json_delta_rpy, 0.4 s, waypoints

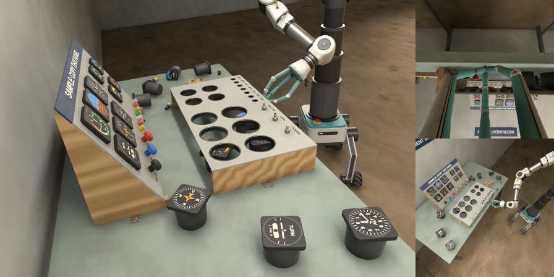R 638 -410 824, 28 -77 -57, 92 3 40, 0, tips 0 -5 199, 6 4 200, -5 4 200. Base. Camera 1819 -525 1392, -84 -9 -53, -6 100 -8

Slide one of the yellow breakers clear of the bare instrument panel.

{"arm": {"position": {"x": 9.2, "y": -25.0, "z": -8.4}, "rotation": {"roll": 0.4, "pitch": -0.5, "yaw": 0.0}, "thumb": {"thumb_x": 0.0, "thumb_y": 3.6, "thumb_z": -1.3}, "index": {"index_x": -5.9, "index_y": -3.1, "index_z": -2.0}, "middle": {"middle_x": 6.0, "middle_y": -2.8, "middle_z": -2.4}}, "base": {"forward": 0.1, "left": 0.2, "turn_left": 0.0}}
